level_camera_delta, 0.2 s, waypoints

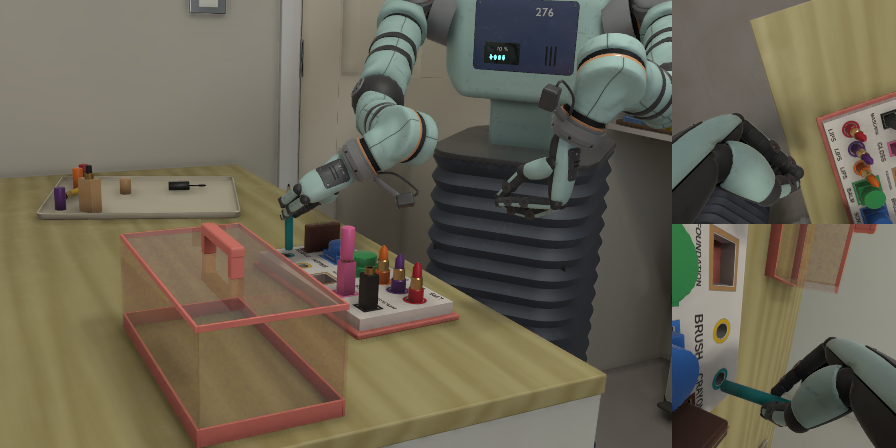R -55 304 1137, -54 64 54, -71 0 -71, 2, tips 13 28 105, 14 48 106, 5 37 58. L 223 241 993, -75 47 47, -40 -88 24, 0, tips 10 -34 103, 18 -38 104, 3 -42 105. Base. Camera 1195, 1 27 96, 100 -4 0

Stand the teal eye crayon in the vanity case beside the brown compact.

R498500500498500501498t500505499i501496499m500500500 L500500500t501498499i501498500m500501499 B500500500
